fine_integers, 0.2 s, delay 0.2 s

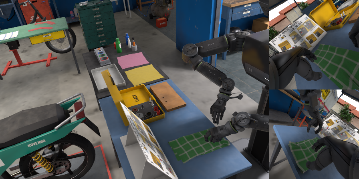R 384 34 94, 12 15 -98, 90 40 17, 40, tips 13 13 104, 20 66 105, 5 66 105, -8 33 56, -18 33 50. L 497 134 91, 12 -15 -98, -90 40 -17, 41, tips 12 -12 105, 20 -65 106, 6 -66 106, -8 -34 55, -18 -33 50. Base. Camera 1050 760 993, -23 -79 -57, -93 35 -12
38449,3384,9388,16833,26167,3040,4037,1259,1286,10413,2006,6588,10507,547,6577,10501,-832,3344,5559,-1821,3328,4954,49672,13383,9119,-16894,26147,-3033,4089,1210,-1241,10462,2004,-6540,10565,560,-6640,10571,-823,-3419,5517,-1787,-3272,5014,0,0,0

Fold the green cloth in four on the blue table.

41813,2173,9354,16834,26162,3062,4055,1266,1268,10414,2004,6594,10505,544,6583,10497,-836,3337,5557,-1803,3338,4880,49633,13334,9155,-16892,26143,-3034,4067,1216,-1248,10464,2005,-6522,10563,562,-6626,10569,-827,-3424,5527,-1720,-3260,4999,-2748,874,4
